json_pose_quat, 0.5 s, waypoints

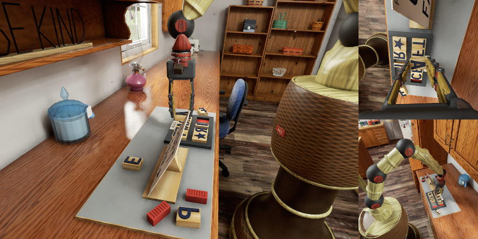R 598 1 100, -6 2 -100, 99 -12 -6, 49. Camera 656 652 396, -7 -89 -45, -100 6 4
{"arm": {"position": [0.598, 0.001, 0.100], "rotation": [0.026, -0.749, -0.662, 0.015], "gripper": 0.049}}

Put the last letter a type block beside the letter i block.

{"arm": {"position": [0.512, -0.044, 0.080], "rotation": [0.032, -0.784, -0.619, 0.024], "gripper": 0.038}}
